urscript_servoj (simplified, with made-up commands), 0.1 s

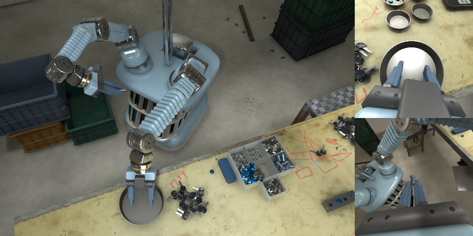R joints -32 45 -11 43 38 110 86, 471 85 127, -48 57 -67, 76 65 1, 11. L joints 6 38 11 53 -53 55 41, 751 380 19, 58 33 -74, 49 -87 0, 55. Torso joints 251. Camera 942 622 1028, -46 -26 -85, -51 86 1
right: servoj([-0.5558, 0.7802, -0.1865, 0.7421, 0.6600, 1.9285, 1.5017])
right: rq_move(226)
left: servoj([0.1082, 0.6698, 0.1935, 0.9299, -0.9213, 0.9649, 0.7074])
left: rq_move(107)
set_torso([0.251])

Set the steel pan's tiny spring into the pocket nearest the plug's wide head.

right: servoj([-0.5555, 0.7810, -0.1864, 0.7403, 0.6603, 1.9292, 1.5025])
right: rq_move(233)
left: servoj([0.1324, 0.6421, 0.2216, 0.9743, -0.8945, 0.9424, 0.6502])
